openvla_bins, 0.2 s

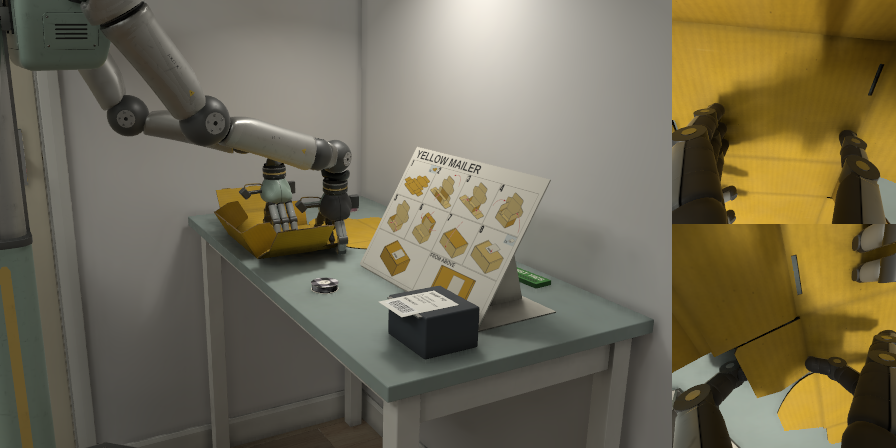R -1 58 1734, 0 92 40, -28 -38 88, 43, tips 0 -31 129, 23 99 132, 0 30 130, -23 103 129. L -153 23 1837, 2 96 27, -43 -23 87, 126, tips 0 75 145, 23 -74 146, 0 -74 146, -23 -74 146. Base. Camera 526, 0 -96 -27

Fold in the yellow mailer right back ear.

124 112 133 128 128 128 87 128 128 128 128 128 128 128 128 128 128 128 128 128 128 128 128 128 128 236 128 129 128 128 128 129 128 128 128 128 128 128 128 128 128
